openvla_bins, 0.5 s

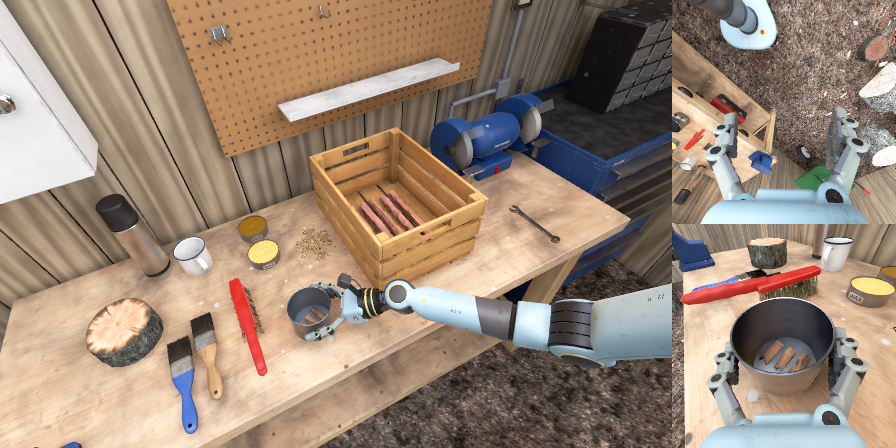R -63 215 824, -90 25 35, 8 -71 70, 104. L 13 412 -25, 9 70 71, -33 69 -64, 104. Camera 771, -9 -70 -71

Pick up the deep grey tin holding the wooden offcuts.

128 128 128 129 128 128 195 128 128 128 128 128 128 255
